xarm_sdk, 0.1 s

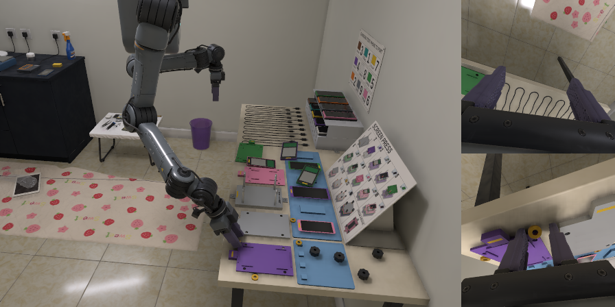R 267 -502 20, 50 -9 -86, 28 96 6, 34. L 239 311 195, 0 0 -100, 0 100 0, 94. Base. Camera 139 -1305 828, 10 85 -52, 99 -10 3
right.set_servo_cartesian([266.6, -502.3, 19.8, 175.7, 30.6, 161.4])
right.set_gripper_position(307)
left.set_servo_cartesian([239.1, 310.6, 194.7, -180.0, 0.0, 180.0])
left.set_gripper_position(850)
base.move(0.0, 0.0, 0.0)

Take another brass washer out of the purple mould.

right.set_servo_cartesian([266.3, -501.6, 19.8, 175.8, 30.5, 161.5])
right.set_gripper_position(99)
left.set_servo_cartesian([239.0, 310.8, 194.8, -180.0, 0.0, 180.0])
base.move(0.0, -0.1, 0.0)
